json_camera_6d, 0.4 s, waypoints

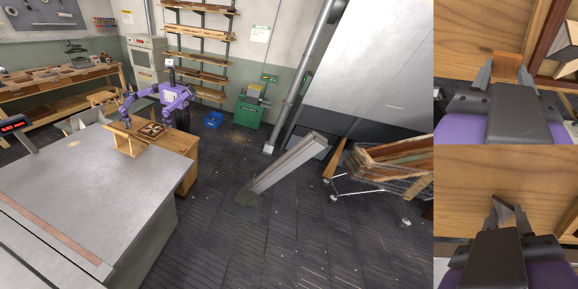R -1031 -213 1811, -10 76 64, 99 15 -2, 37. L -553 -187 1769, -9 77 63, -90 -33 27, 53. Base. Camera 1115, 10 -77 -64
{"right": {"position": [-1.031, -0.213, 1.811], "rotation": [0.111, -0.627, 0.771, 0.989, 0.145, -0.024], "gripper": 0.037}, "left": {"position": [-0.553, -0.187, 1.769], "rotation": [-0.420, 0.548, -0.723, -0.903, -0.329, 0.275], "gripper": 0.053}, "base": [0.000, 0.000, 0.000]}

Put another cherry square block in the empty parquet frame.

{"right": {"position": [-1.031, -0.213, 1.811], "rotation": [0.110, -0.627, 0.771, 0.989, 0.146, -0.023], "gripper": 0.027}, "left": {"position": [-0.634, -0.221, 1.797], "rotation": [-0.390, 0.559, -0.732, -0.916, -0.315, 0.248], "gripper": 0.043}, "base": [0.000, 0.000, 0.000]}
